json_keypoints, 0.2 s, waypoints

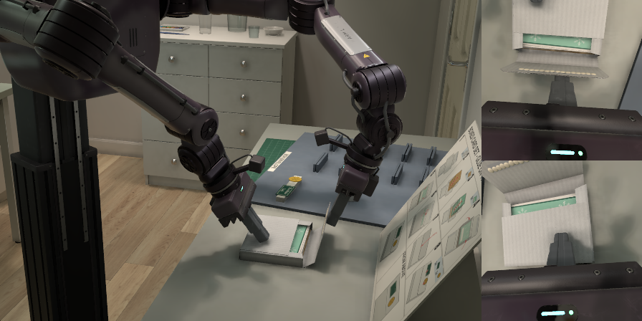R 432 100 38, 39 40 -83, 46 -87 -20, 0. L 524 206 66, -28 -19 -94, -47 88 -4, 0. Base. Camera 1105 -743 600, -61 71 -36, 75 66 2
{"right": {"points": [384.9, 52.4, 137.9, 427.2, 109.0, 40.5, 436.3, 91.7, 36.4]}, "left": {"points": [557.4, 229.3, 178.5, 519.2, 215.1, 65.2, 528.5, 197.4, 66.0]}, "base": [0.0, 0.0, 0.000]}

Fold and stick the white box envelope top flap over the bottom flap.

{"right": {"points": [385.6, 52.0, 130.5, 427.3, 107.8, 32.3, 436.4, 90.5, 28.3]}, "left": {"points": [534.8, 226.0, 181.5, 496.1, 210.9, 68.5, 505.4, 193.2, 69.4]}, "base": [0.1, -0.3, 0.000]}
